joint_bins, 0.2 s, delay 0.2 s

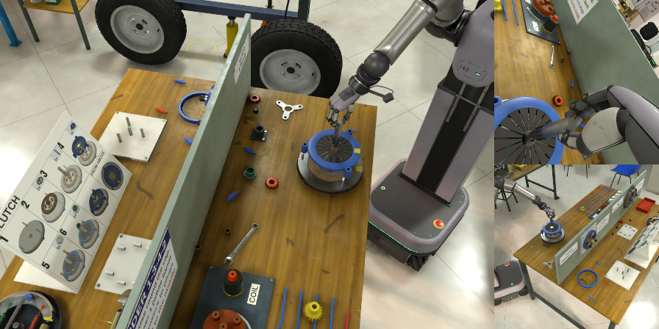R joints 149 -9 -8 103 -13 -12 37, 566 -189 240, 1 1 -100, 92 -40 0, 14, tips 12 24 104, 20 51 105, 5 50 105, -8 36 46. Torso joints 798. Base. Camera 1463 282 1244, -46 -43 -78, -69 73 0

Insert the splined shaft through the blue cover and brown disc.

123 126 127 129 129 133 129 1 128 128 128 128 128 128 128 128 128 128 128 128 128 128 128 128
